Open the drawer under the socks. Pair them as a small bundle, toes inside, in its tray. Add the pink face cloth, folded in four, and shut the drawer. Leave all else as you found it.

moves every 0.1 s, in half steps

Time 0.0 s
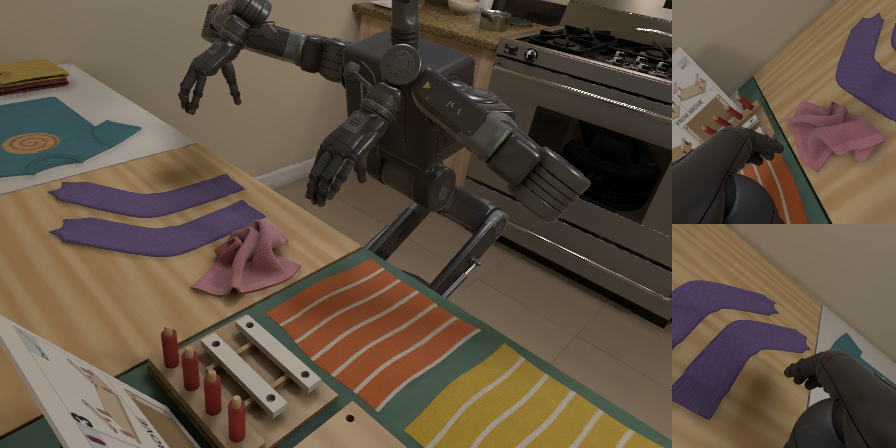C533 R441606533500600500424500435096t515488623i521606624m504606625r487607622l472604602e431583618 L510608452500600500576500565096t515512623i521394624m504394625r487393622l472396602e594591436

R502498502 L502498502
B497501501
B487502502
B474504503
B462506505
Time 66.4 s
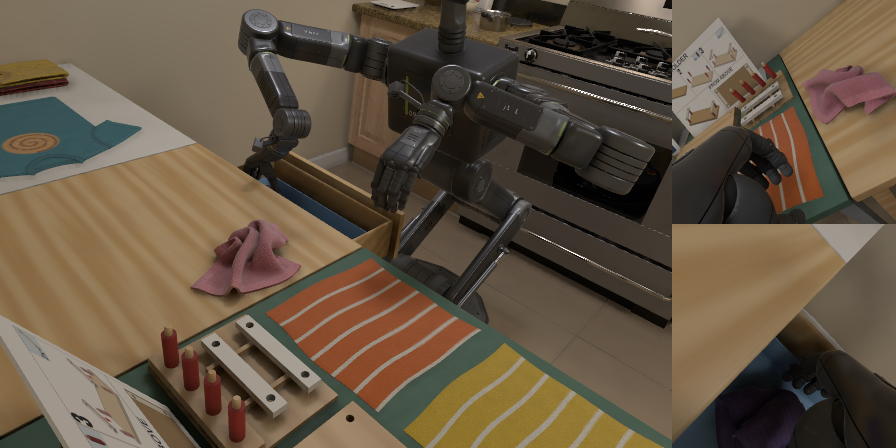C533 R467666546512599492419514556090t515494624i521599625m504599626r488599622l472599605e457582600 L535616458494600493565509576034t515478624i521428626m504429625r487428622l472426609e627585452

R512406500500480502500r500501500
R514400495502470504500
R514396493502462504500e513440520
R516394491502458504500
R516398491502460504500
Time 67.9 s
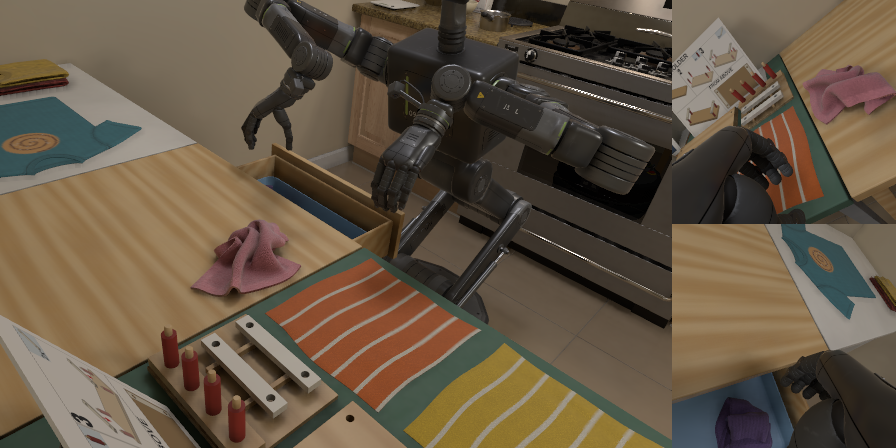C533 R472630537509600499401509508072t515503625i521589625m504590625r488590622l473592608e462562607 L535616458494600493565509576034t515478624i521428626m504429625r487428622l472426609e627585452

R503470418498458502500t500510500i500488500m500488500r500488500l500490502e512486456 L500498502
R503470414498458502500t500510500i500488500m500488500r500488500l500489500 L498498504
R501476412498458502500t500510500i500488500m500488500r500488500l500488500 L492500510500498500500
R499482410498458502500t500510500i500495500m500493500r500495500l500490500 L483502515500496500500
R498486404498456500500t500509500i500495500m500495500r500495500l500495500 L473504521500494500500
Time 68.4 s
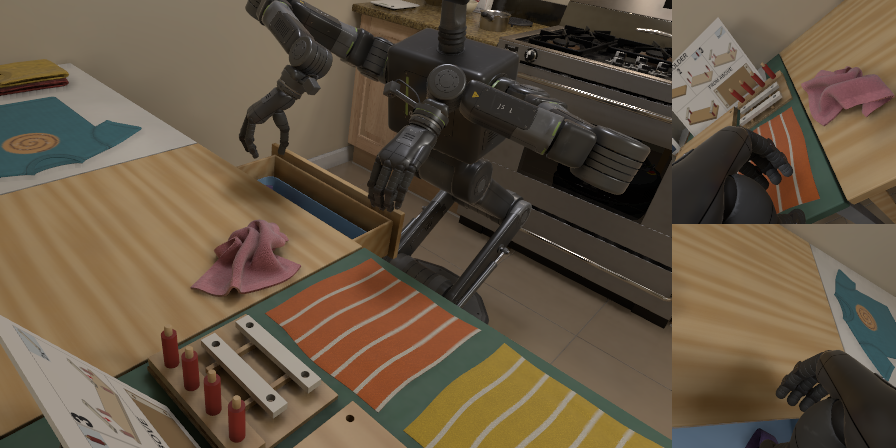C533 R472624516507600502404507473042t515517625i521574626m504575626r488575622l473575609e464561596 L532616459494600493564509577034t515478624i521428626m504429625r487428622l472426609e624585452

R496488402498456500500t500502499r500497500l500498500 L469506523500494500500
R496492400498456500500t501512497i500489498m500494498 L465506527500494500500
R496492402498458502500t500501500i500499500m500499500 L467506527500494498500
R496492402498458502500t500510498i500496499m500497499 L467506527502492498500
R498490402498458502500t499497501i500504501m500501501 L467506527502492500500
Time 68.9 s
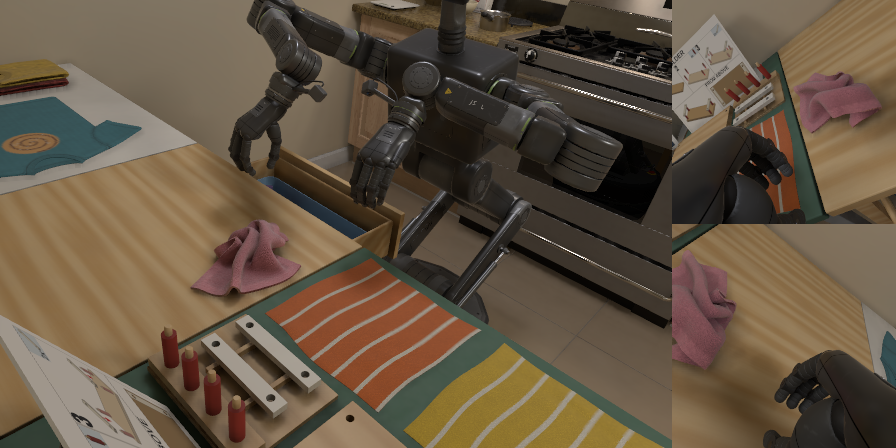C533 R471623492506600504420507441028t515526623i521568625m504570625r488572622l473574609e467564583 L524618465496600494559507580034t515478624i521428626m504429625r487428622l472426609e612584452

R498492402498456502500 L465506527500492500500
R498492402498456502500 L465506527500494500500
R496492402496458502500 L467506525500494500500e452492508
R495492408496460500500 L469506525500494500500
R497494426498468500500 L475504519500494500500
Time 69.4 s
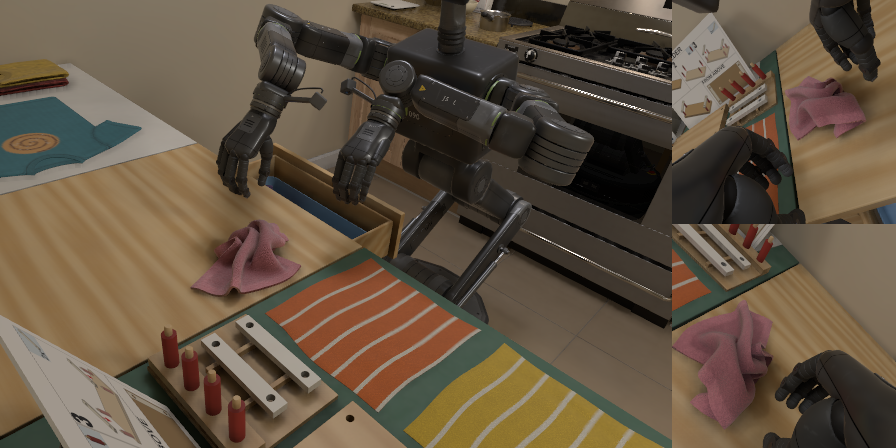C533 R470621469504600505444506417033t515523624i521571625m504571625r488572622l473574609e473571567 L516620470496600494555507583034t515478624i521428626m504429625r487428622l472426609e601583453

R498494448498476500500 L481502515
R499496474 L492500510500498500500
hold
hold
hold
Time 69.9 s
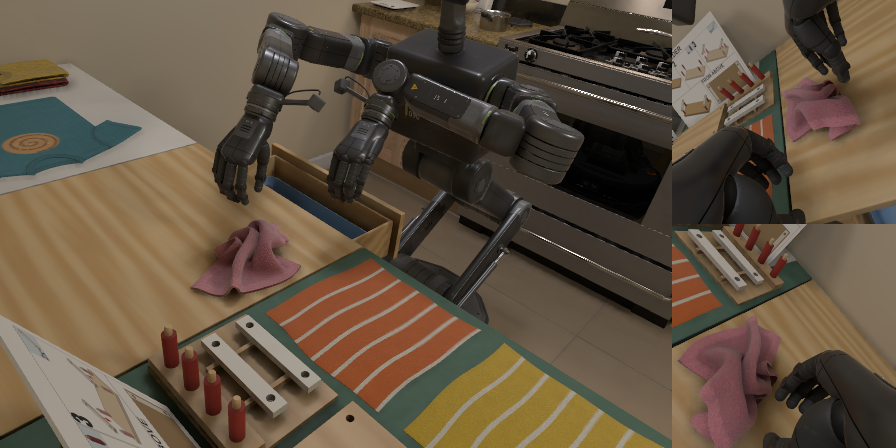C533 R470621463503600505451506413033t515523624i521571625m504571625r488572622l473574609e477573562 L515621472496600494554507584034t515478624i521428626m504429625r487428622l472426609e597583454

hold
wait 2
B507502500
B518506501
B531510501
B541513501
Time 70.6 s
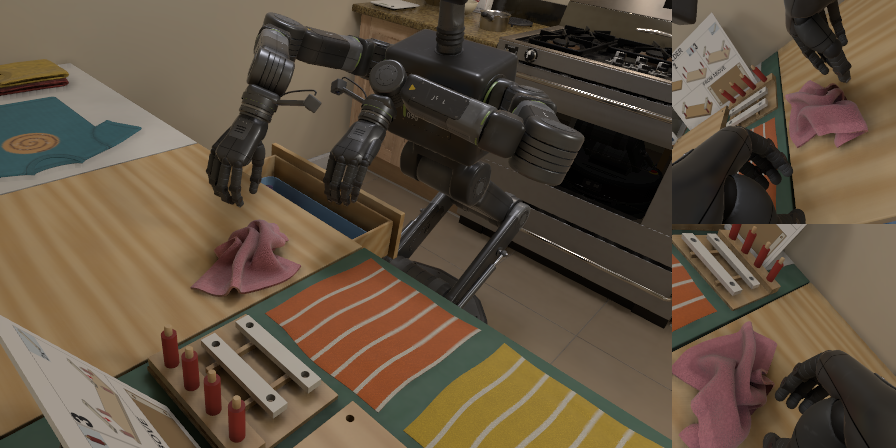C533 R467620458503600504451505413033t515523624i521571625m504571625r488572622l473574609e473574555 L512620466496600494553508584034t515478624i521428626m504429625r487428622l472426609e594583448

B549515501
B552516501
B551516501
B545514501
B538512502
